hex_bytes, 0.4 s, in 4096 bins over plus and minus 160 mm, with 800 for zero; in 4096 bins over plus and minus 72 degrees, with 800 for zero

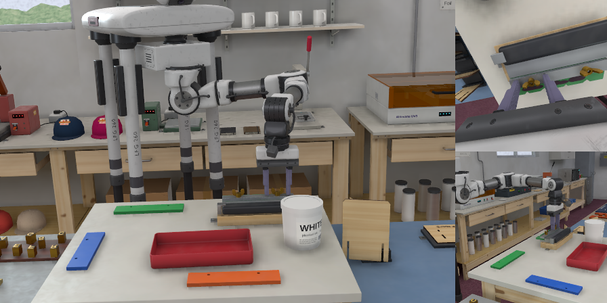R 115 515 1470, -1 100 0, -100 -1 0, 47. Camera 1422, -1 26 96, 100 4 0

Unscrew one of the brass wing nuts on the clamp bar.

800800800800800800D0B
